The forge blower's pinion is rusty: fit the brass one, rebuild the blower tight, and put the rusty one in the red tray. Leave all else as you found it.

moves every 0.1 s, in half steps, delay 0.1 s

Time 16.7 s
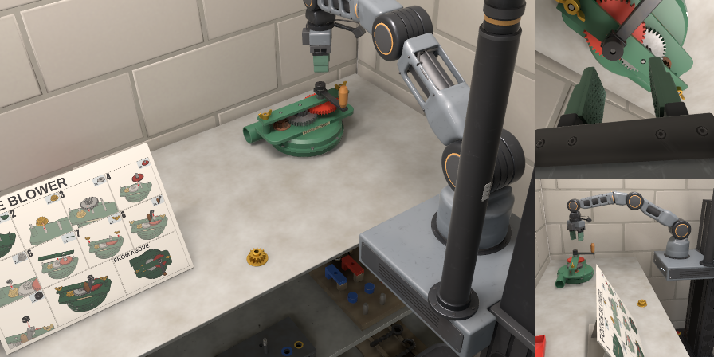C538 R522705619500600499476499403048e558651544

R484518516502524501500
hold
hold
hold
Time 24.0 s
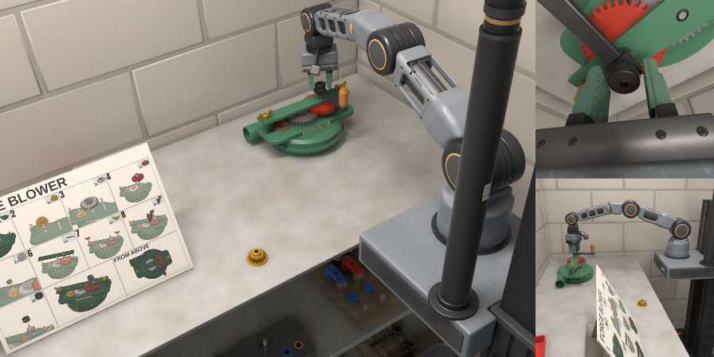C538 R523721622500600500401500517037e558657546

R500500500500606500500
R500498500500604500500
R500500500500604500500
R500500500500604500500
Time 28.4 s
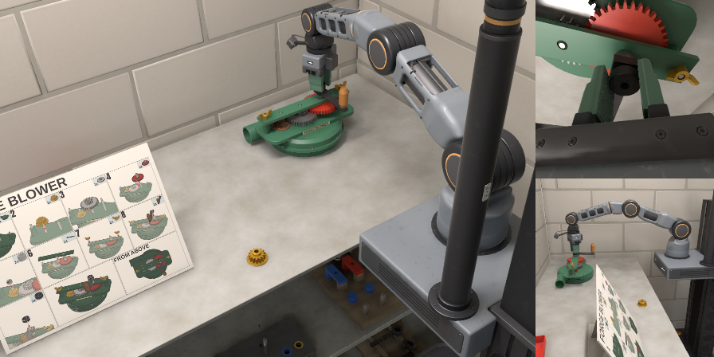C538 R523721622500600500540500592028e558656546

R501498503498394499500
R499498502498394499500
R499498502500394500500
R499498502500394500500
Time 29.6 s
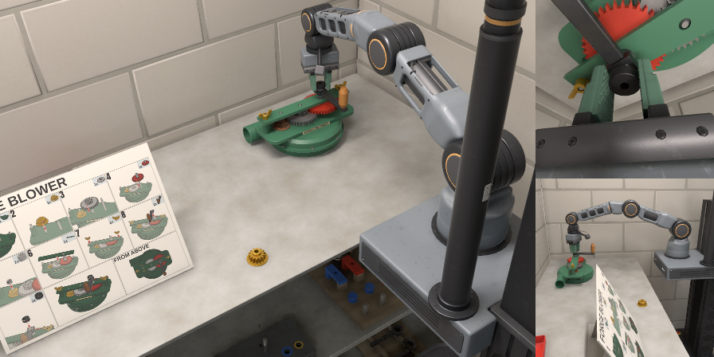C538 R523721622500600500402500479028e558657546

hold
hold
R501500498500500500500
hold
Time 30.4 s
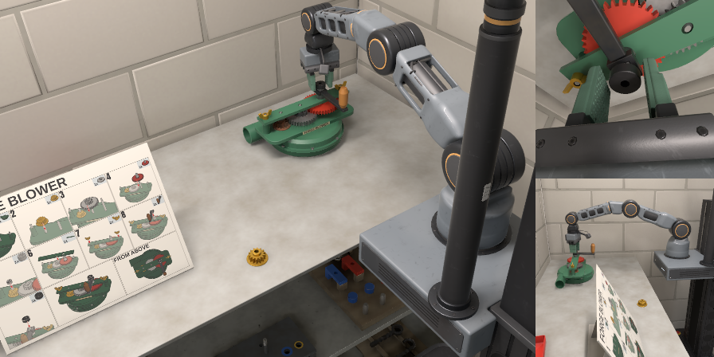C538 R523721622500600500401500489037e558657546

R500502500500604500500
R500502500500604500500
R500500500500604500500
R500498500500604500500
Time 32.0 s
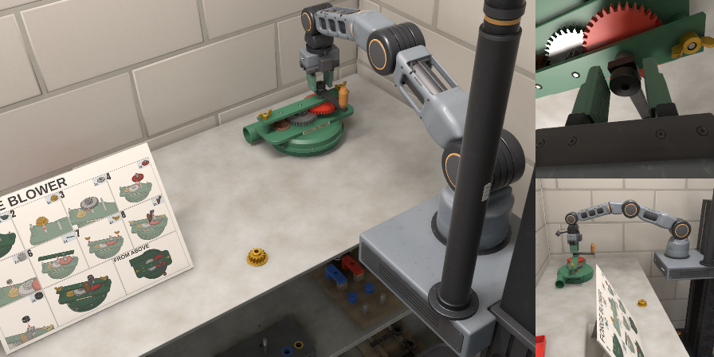C538 R523721622499600500599501516037e558657546

R500500500500604500500
R500500500500604500500
R500500500500604500500
R500500500500604500500
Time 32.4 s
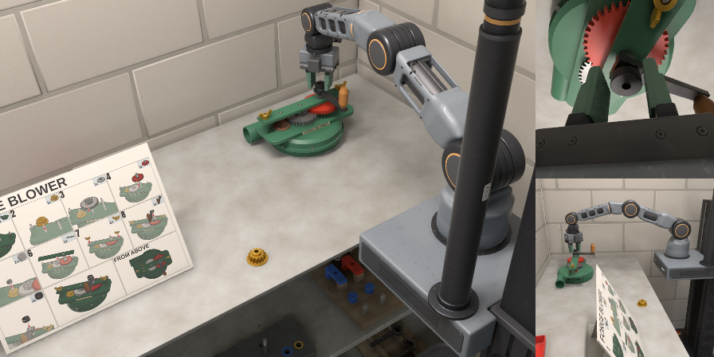C538 R523721622500600500582500443037e558657546

R500500500502604501500
R500500500502596501500
R500498500500562500500
hold
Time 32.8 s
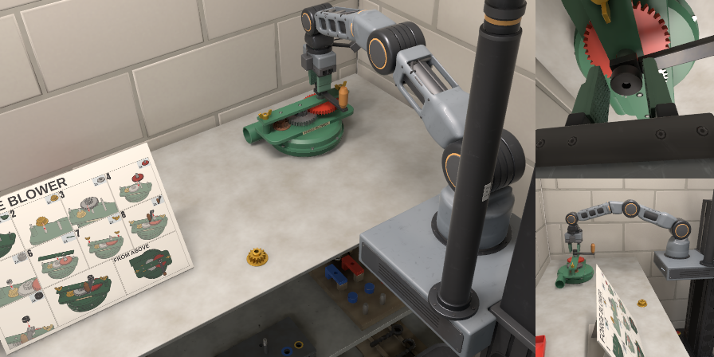C538 R523721622500600500531500405037e558656546

hold
R500500500500500500463
hold
hold
hold
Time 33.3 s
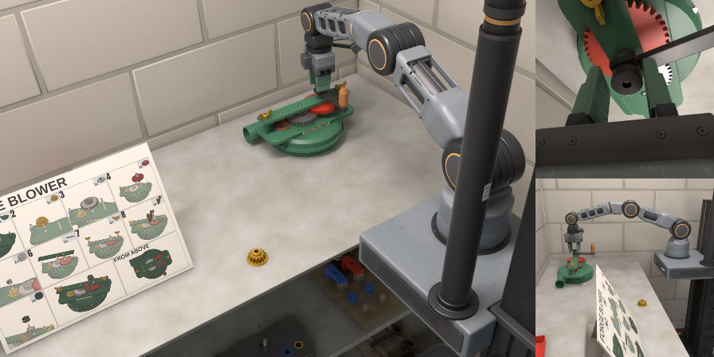C538 R523721622500600500530500405032e558657546

hold
hold
R500500504502492501500
R500500504502456501500
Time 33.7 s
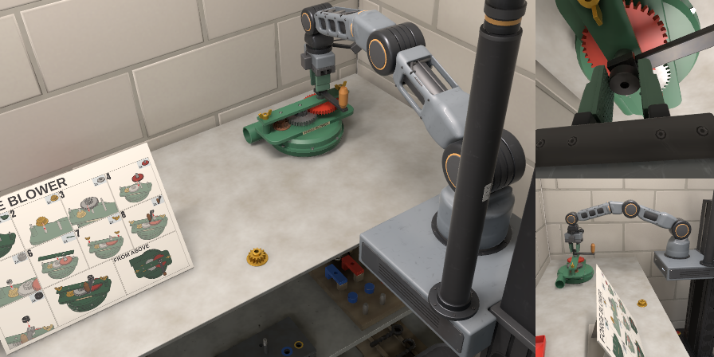C538 R523721622500600500532500405028e558657546

R500498504502418501500
R500498504502400501500
R500498504500396500500
R500498504500394500500
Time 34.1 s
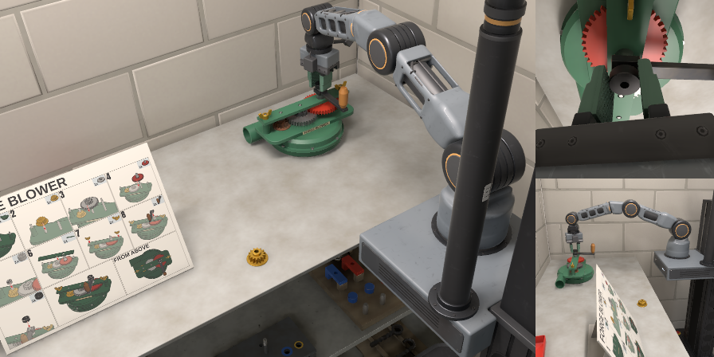C538 R523721622500600500583500445028e558657546

R500498504500394500500
R500498504500394500500
R500498504500394500500
R500498504500394500500
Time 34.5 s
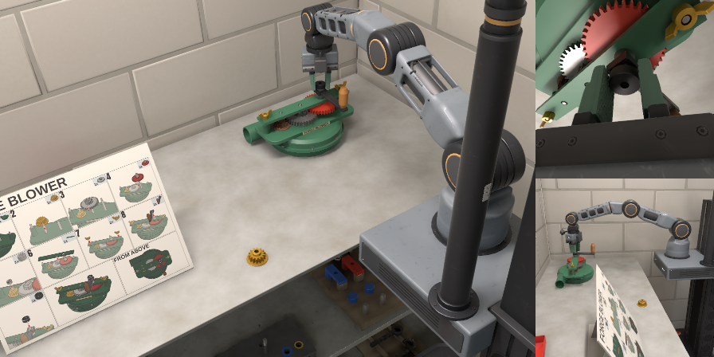C538 R523721622500600499598500519028e558657546

R500498504500394500500
R498498503500394500500
R498498503500394500500
R498498503500394500500
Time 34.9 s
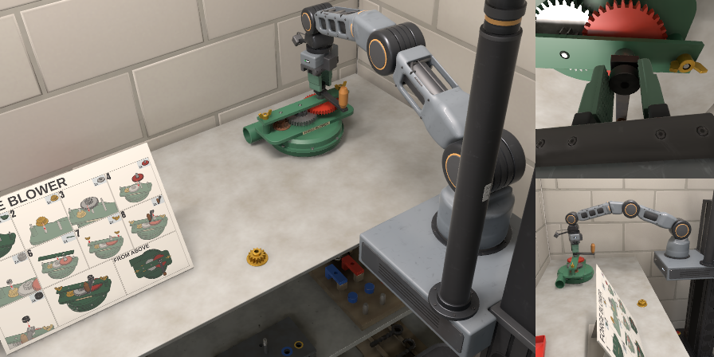C538 R523721622500600499557500582028e558657546

R498498503500394500500
R500498504500394500500
R500498504500392500500
R500498504498392499500
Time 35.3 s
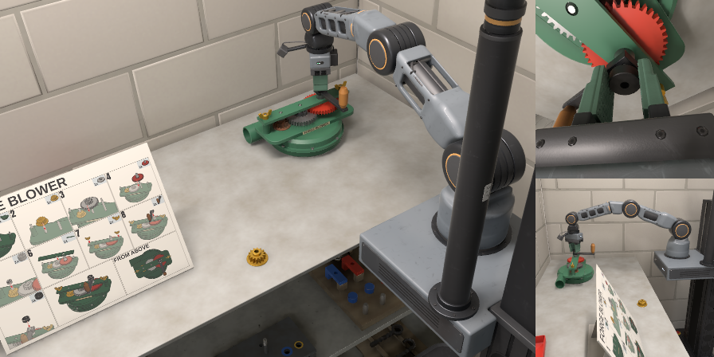C538 R523721622500600500484500599028e558656546

R499498502498394499500
R499498502500396500500
R499498502500394500500
R499498502498394499500
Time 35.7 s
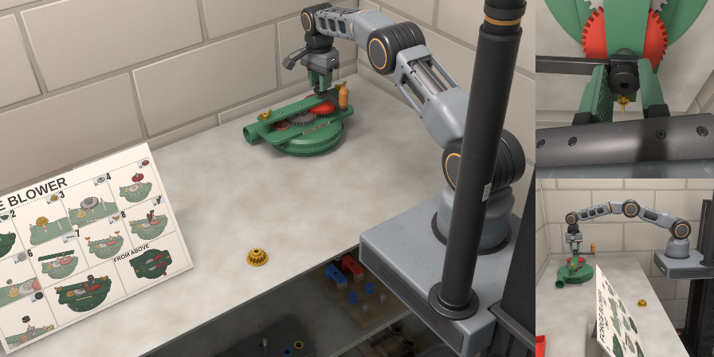C538 R523721622500600500419500559028e558656546

R499498502498394499500
R499498502500394500500
R501498503500400500510
R501498503500438500509
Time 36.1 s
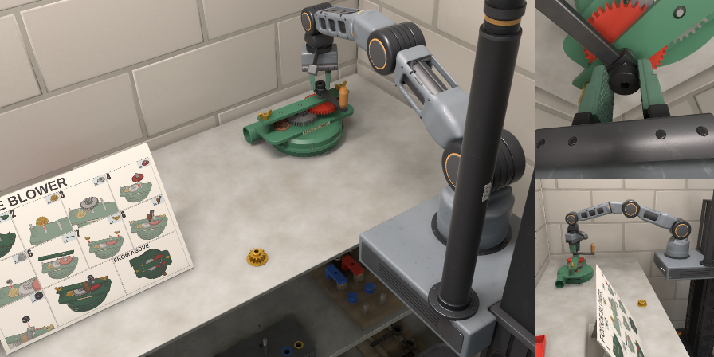C538 R523721622500600500401500488028e558656546

R501498503501476498500
hold
hold
hold
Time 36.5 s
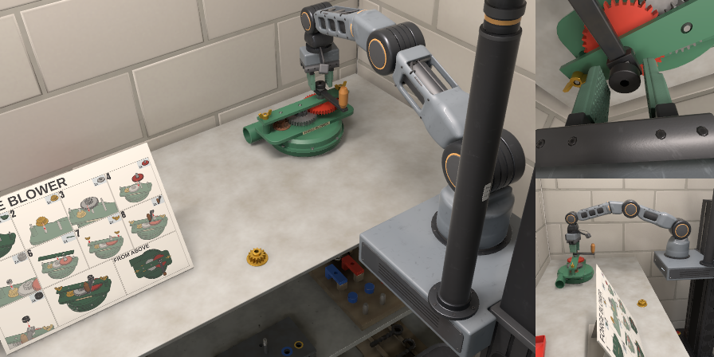C538 R523721622501600500403501477037e558657546

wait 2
R500502500500542500500
R500502500502586501500
R500502500502604501500
R500500500500604500500
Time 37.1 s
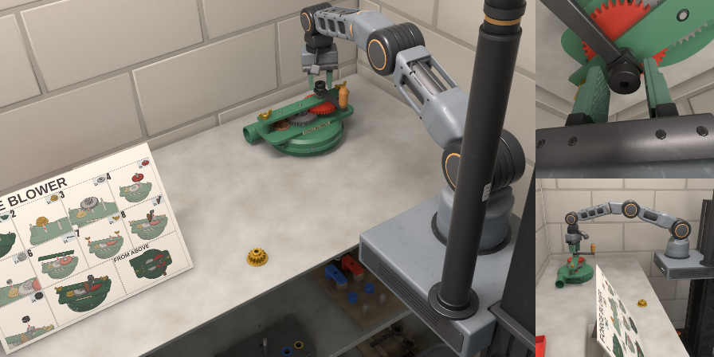C538 R523721622501600501401501517037e558656546

R500500500500604500500
R500500500500606500500
R500498500502604501500
R500500500502604501500
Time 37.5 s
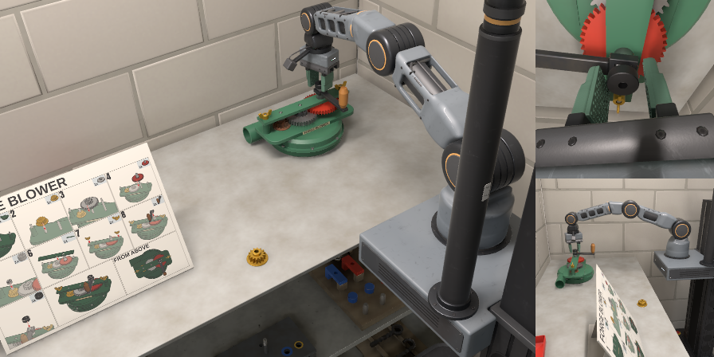C538 R523721622501600500441501581037e558657546

R500500500500604500500
R500500500499604502500
R500500500500604500500
R500498500500604500500
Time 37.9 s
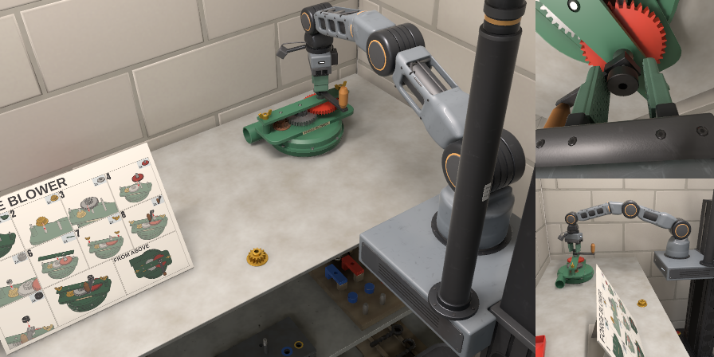C538 R523721622500600500515500599037e558657546

R498500499500604500500
R500500500500606500500
R500500500502604501500
R500500500502604501500
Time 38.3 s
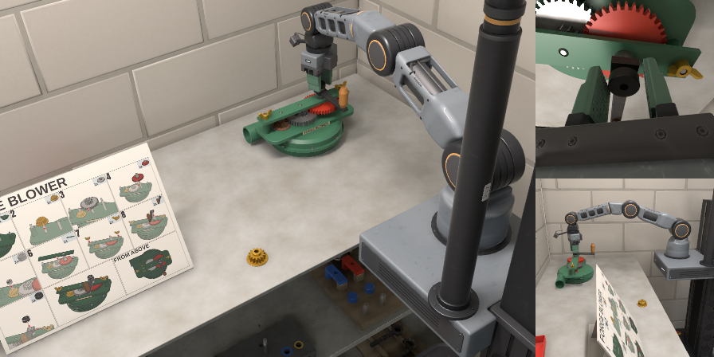C538 R523721622500600499580500560037e558657546

R500500500500604500500
R500500500500604500500
R500500500500604500500
R500498500502604501500
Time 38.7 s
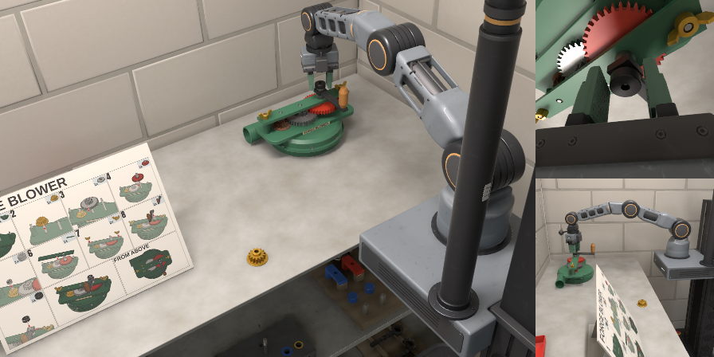C538 R523721622500600500599500488037e558657546

R500500500502604501500
R500500500500606500500
R500500500500606500500
R500500500500598500500
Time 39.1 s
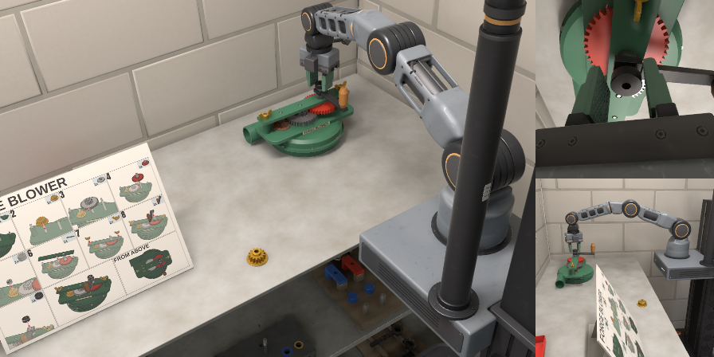C538 R523721622500600500563500422037e558657546

R500500500502562501500
hold
R500500500500502500500
R500500500500500500463
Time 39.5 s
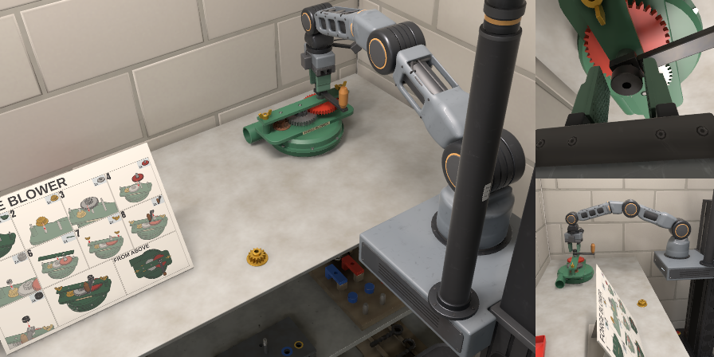C538 R523721622500600501530501405037e558656546

hold
hold
hold
hold
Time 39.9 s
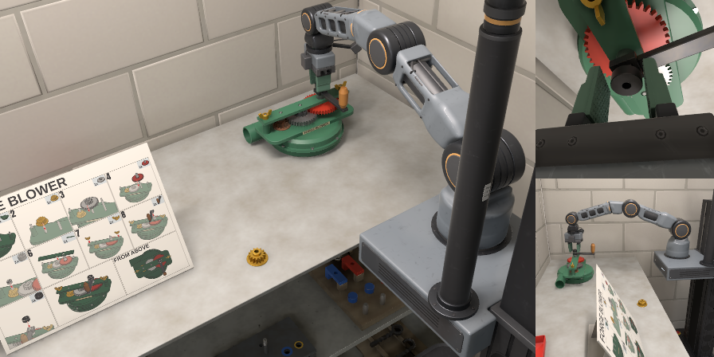C538 R523721622500600500530500405030e558656546

hold
R498498503500492500500
R498498503500456500500
R498498503500418500500
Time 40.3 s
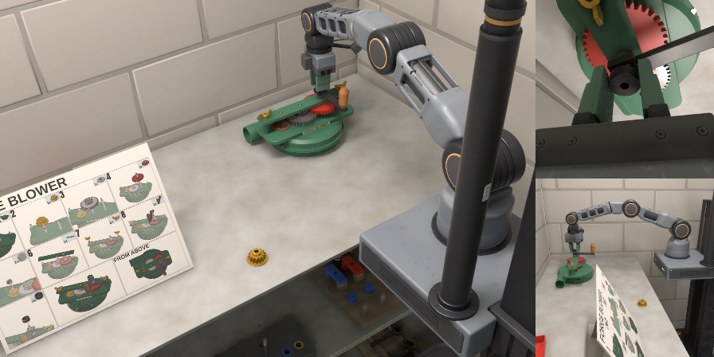C538 R523721622500600500535500406028e558656546

R498496503500398500500
R499496502500394500500
R499496502500394500500
R499496502500394500500
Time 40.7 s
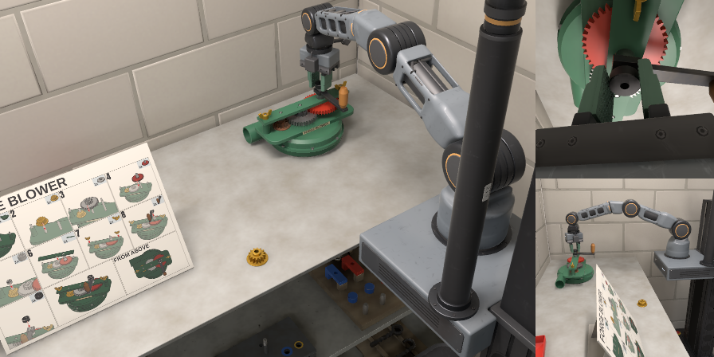C538 R523721622500600500589500454028e558656546

R501496503500394500500
R501496503498394499500
R499496502498394499500
R499496502500394500500
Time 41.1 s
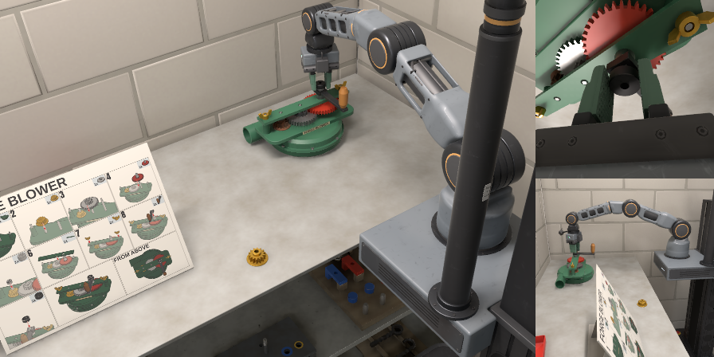C538 R523721622500600499596501529028e558657546

R499496502500394500500
R499496502500394500500
R499496502500394500500
R501496503500394500500
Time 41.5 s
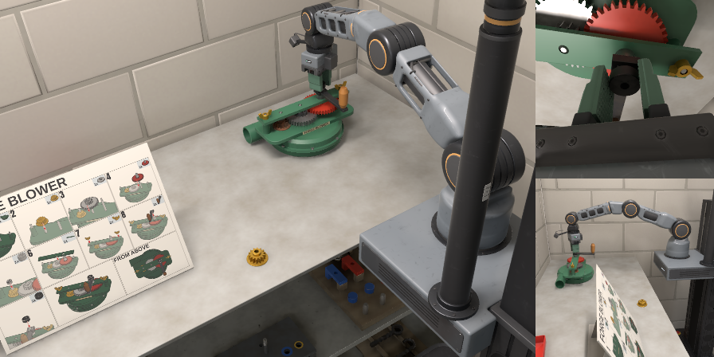C538 R523721622500600499549501587028e558657546

R501496503500394500500
R501496503500394500500
R501496503500394500500
R501496503500394500500
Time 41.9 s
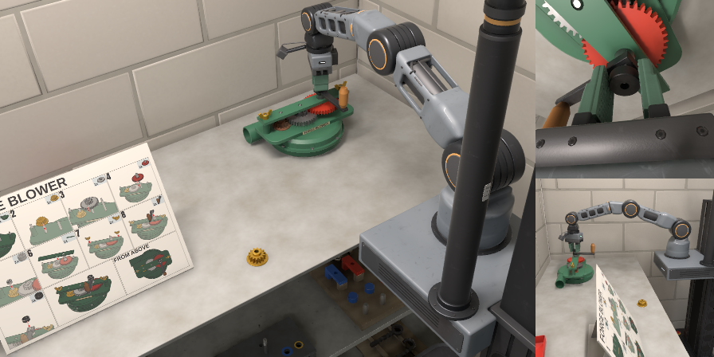C538 R523721622500600500474500596028e558657546

R501494503500394500500
R501494503500394500500
R501494503500394500500
R501494503501394498500
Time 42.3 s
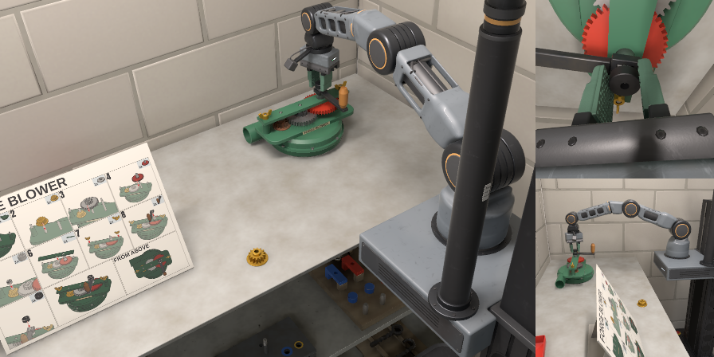C538 R523721622500600500414500551028e558656546

R500494504501394498500
R500494504500402500500
R500494504501438498500
R499500502501476498500
